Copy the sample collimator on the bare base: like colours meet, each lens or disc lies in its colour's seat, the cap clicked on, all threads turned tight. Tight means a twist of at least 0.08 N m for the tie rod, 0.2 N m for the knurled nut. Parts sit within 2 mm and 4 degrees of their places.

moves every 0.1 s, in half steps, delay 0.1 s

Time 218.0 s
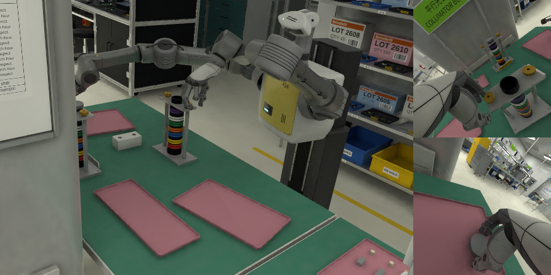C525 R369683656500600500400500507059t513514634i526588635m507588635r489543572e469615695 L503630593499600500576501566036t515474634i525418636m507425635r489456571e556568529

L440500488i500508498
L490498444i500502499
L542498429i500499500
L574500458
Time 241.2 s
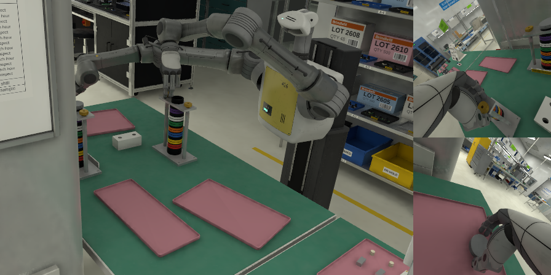C525 R368684656500600500400500507058t513514634i526588635m507588635r489543572e469614695 L477631617500600500474500596032t515474634i526425635m508426635r489456572e537562587

Lm498498501
Lm498497501
hold
Lt500499500i500501500m499500501
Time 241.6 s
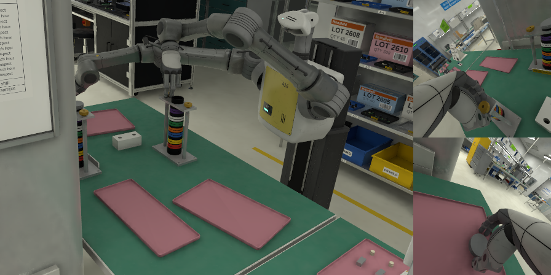C525 R368684656500600500400500507059t513514634i526588635m507588635r489543572e469614695 L477631617500600499473501596032t515474634i526425635m507426635r489456572e537562587

Lt501495500i500505500m500504500
L506500498
Lt501496500i500505500m500505500
L503502497t500501500i500505500m499504500
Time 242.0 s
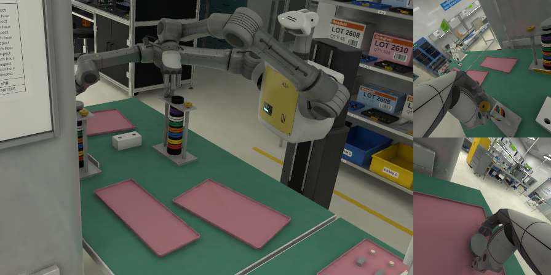C525 R368684656500600500400500507059t513514634i526588635m507588635r489543572e469614695 L477630617500600499473501596024t515470634i526430635m507430635r489456572e537562587

L503502497t500496499i500502500m499501500
L504502499501504502500t501483495i499506498m499506497r500500497
L504500500501534502500t503471490i498511496m499510495e515476499
L504500499500570500500t503469488i498513495m499512494r500500497e535450491
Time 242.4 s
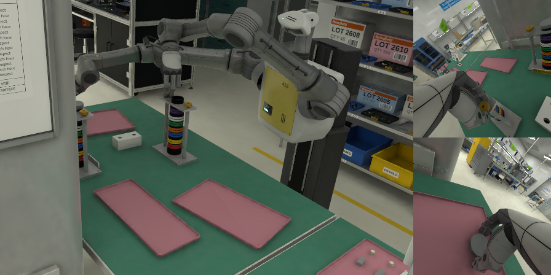C525 R368684656500600500400500507059t513514634i526588635m507588635r489543572e469615695 L477631617500600500476500597019t516468634i525433635m507432634r489456570e537562587

L505498496500592500500t503470489i498514495m500514495r500500497e538450464
L504498494502596499500t502471489r500500497
L502498495502598499500t502471489i498515495m500512496r500500497e516494405
L500498496501598502500t502471489m500510496r500499497
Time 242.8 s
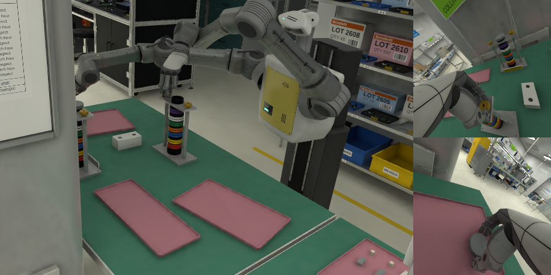C525 R369683656500600500400500507059t513514634i526588635m507588635r489543572e469615695 L478631617501600500538500592016t516467634i526433635m506435634r489456566e544552580

L501498497501598502500t502472489i498513495m500508496r500499497
L501498497503598501500t502474491i497512496m501507497r500499497
L501498497502598499500t501477492i497511496m501506497r500499497e518530393
L501498497501598502500t501478492
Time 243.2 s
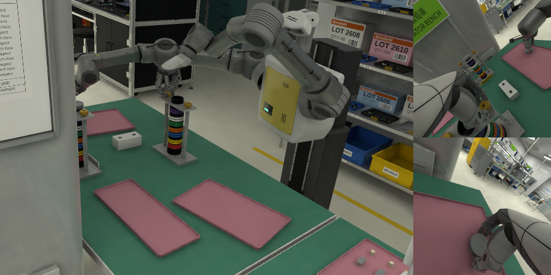C525 R368683656500600500400500507059t513514634i526588635m507588635r489543572e469615694 L478631617500600500588500547017t516467634i526433635m506435634r489455562e548554559

L501498497501600502500t501478492i498511496m501506497r500499498
L501498502503596501500t500478493i498513496m501504499r500499499e515546415
L501496504503564501500t500478492i498515495
L503496507503528501500t501475491i498518494m500502499
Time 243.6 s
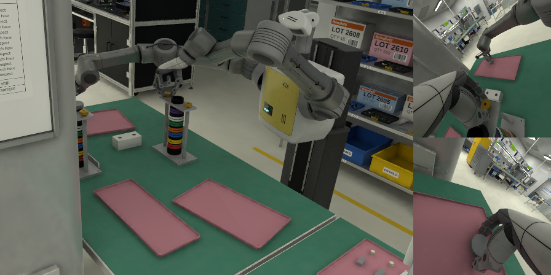C525 R368684655500600500400500507059t513514634i526588635m507588635r489543572e469615694 L477631615500600499599500484015t516466633i525431635m507439633r489454560e552561540

Lt500477492m500502499
Lt500477492m500501500
Lt500478492
Lt499478493i499517495
L503498509500504500500t499480493i499515495m500499500
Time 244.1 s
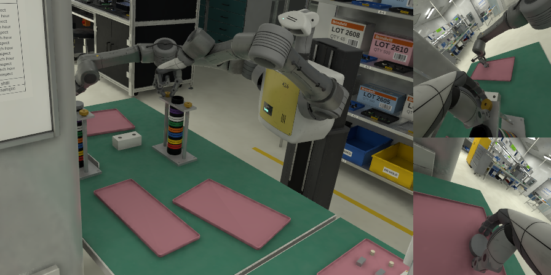C525 R368684656500600500400500507059t513514634i526588635m507588635r489543572e469614695 L477631615500600500598500478015t516466633i524431635m506439633r489454560e553563537

L503498509500516500500t499480493
L505498509500530500500t498481494i499513496
L505498507501524502500t498482494i499515495
L505498507503512501500t498482494
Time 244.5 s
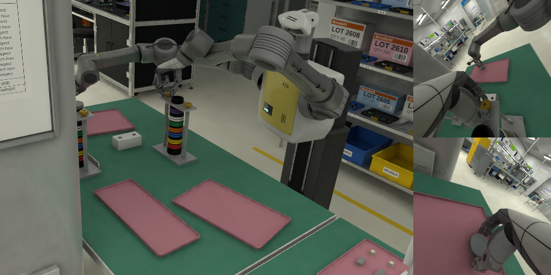C525 R368684656500600500400500507059t513514634i526588635m507588635r489543572e469614695 L477631616500600499594500466016t516466634i525431635m506437633r489454560e553564536

Lt498481494
L505498507500502500500t498480493
Lt498479493i497515495m500502500
Lt498479493
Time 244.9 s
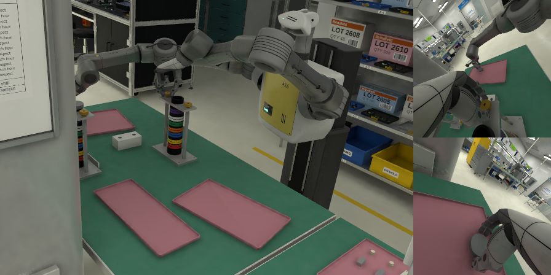C525 R368684656500600500400500507059t513514634i526588635m507588635r489543572e469614695 L477631616500600500593500465016t516466634i526432635m506437633r489454560e553565535

Lt498483495i498512496m500501500
L504496505t499493499i500505499
Lt500501500i501500500m500499500
Li500499500
L504498505i500499500m500498500
L505500502t500500499i500499500
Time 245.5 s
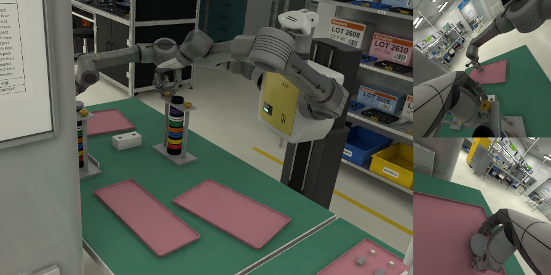C525 R368684656500600500400500507059t513514634i526588635m507588635r489543572e469614695 L477631616500600500593500464019t515469634i526430636m506436634r489454560e553565535

L505500502500496500500t500501500i500497500m500497500
L505498502500466500500t499504500i500495500m501491500r500501503
L505498502500432500500t499505500m501489501r500502506e488470549
L503498501500412500500m501491501r500503507
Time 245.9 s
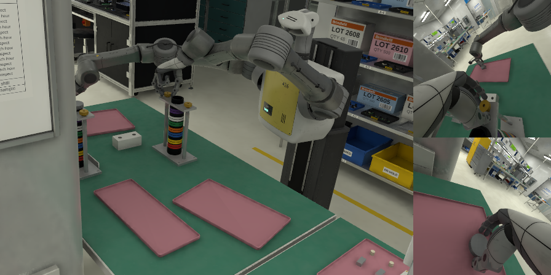C525 R368684656500600500400500507059t513514634i526588635m507588635r489543572e469615695 L478631616500600500598500479027t515472634i526426636m506430634r489454562e553564536

L502498499500406500500t500501500m500497501r500502507
L501498497498406501500r500501505e478464596
L502498499498410501500
L504496499496438501500r500500502
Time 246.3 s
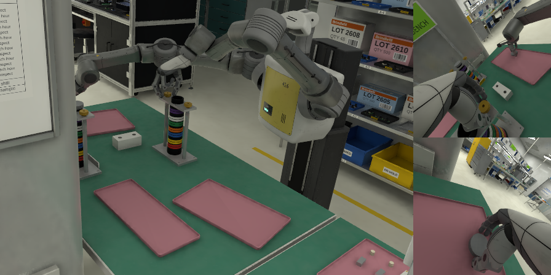C525 R368684656500600500400500507059t513514634i526588635m507588635r489543572e469615695 L477631616500600501590499544033t515474634i526425636m507424635r489457570e549556552

hold
hold
L504498499500500500500
Lt500499500i500502500m500501500
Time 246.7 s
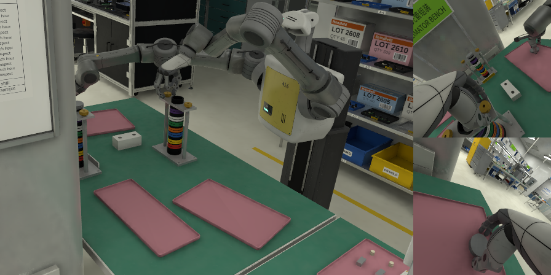C525 R368684656500600500400500507059t513514634i526588635m507588635r489543572e469615695 L478631616500600500580500560033t515474634i526425636m506424635r489457571e548553561

L503496501t501496500i500506500m500504500
Lt501493500m500505500
Lt501496500i500506500m500505500
L504500499t500500501i500504500m500505500
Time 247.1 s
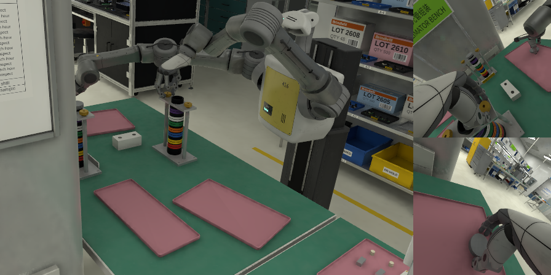C525 R368684656500600500400500507059t513514634i526588635m507588635r489543572e469615695 L478631617500600500580500560024t515470634i526430636m506429635r489457571e548553561

Lt500502500m500505500
L502500499500504500500t501490497i499505498m500503498r500499499
L502498499500528500500t502482495i498509497m500505497r500500497
L504498499500558500500t501484496i498507498r500500497
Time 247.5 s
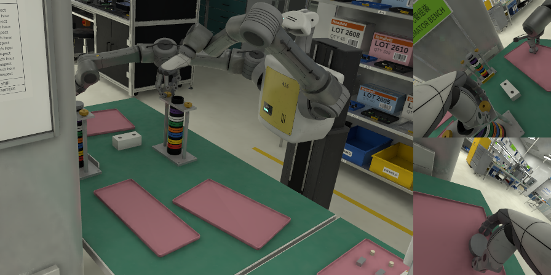C525 R368684656500600500400500507059t513514634i526588635m507588635r489543572e469615695 L477631617500600500582500557019t515469634i526434635m506433634r489456571e548554561

L503498497501576502500t501482495i498509497m500506498r500500497e515528420
L503498497503582501500t501480493i498511496m500507497r500500497
L502498499502582499500t502476492i498513495m500508497r500500497
L501498502502578499500t501479493m500506497r500500497e510538436
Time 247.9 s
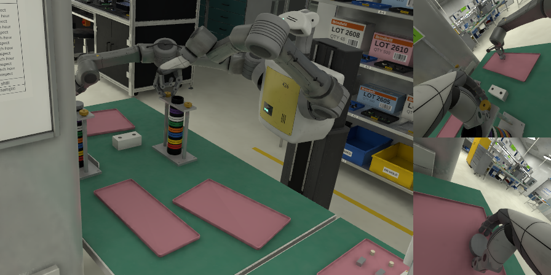C525 R368683656500600500400500507059t513514634i526588635m507588635r489543572e469615695 L478631616500600500600500508017t516467633i525431636m506435633r489457567e551558546

L501496504501552502500t501476491i498517494m500506497r500499497
L503496501501522502500t502473490i498517494m500507497r500499497
Lt502471489i498518494m500507497r500499497
Lt502472489
